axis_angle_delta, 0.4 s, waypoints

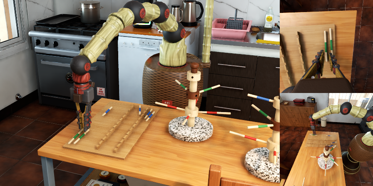R 770 -281 58, 0 -1 -100, -12 -99 1, 17. Base. Camera 2093 287 795, -90 -21 -38, -23 97 0

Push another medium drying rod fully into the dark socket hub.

position: 0.1 0.2 -3.0
base: 0.0 0.0 0.0
